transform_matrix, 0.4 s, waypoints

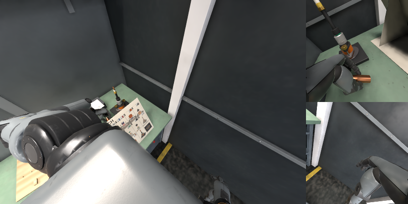R 287 -199 883, 0 1 -100, 100 0 0, 96, tips 17 -13 122, 29 106 123, 6 107 125, -18 107 121. L 185 608 836, -3 -23 -97, -100 -8 5, 9, tips 16 -28 123, 25 -61 125, 6 -45 64, -14 -42 57. Base. Head 40 52. Camera 108 49 1594, 48 40 -78, 64 -77 0
right matrix: 0.002 1.000 0.002 0.287 1.000 -0.002 0.009 -0.199 0.009 0.002 -1.000 0.883; gripper: 0.096; thumb: 0.017 -0.013 0.122; index: 0.029 0.106 0.123; middle: 0.006 0.107 0.125; ring: -0.018 0.107 0.121
left matrix: 0.085 -0.996 -0.033 0.185 -0.970 -0.075 -0.231 0.608 0.228 0.052 -0.972 0.836; gripper: 0.009; thumb: 0.016 -0.028 0.123; index: 0.025 -0.061 0.125; middle: 0.006 -0.045 0.064; ring: -0.014 -0.042 0.057
base: 0.000 0.000 0.000
head: 0.698 0.900

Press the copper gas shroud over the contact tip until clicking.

right matrix: 0.002 1.000 0.004 0.287 1.000 -0.002 0.010 -0.199 0.010 0.004 -1.000 0.883; index: 0.029 0.106 0.124
left matrix: -0.187 -0.982 0.000 0.180 -0.982 0.187 0.001 0.610 -0.001 0.000 -1.000 0.842; gripper: 0.000; thumb: 0.018 -0.036 0.122; index: 0.024 -0.053 0.123; ring: -0.013 -0.042 0.057
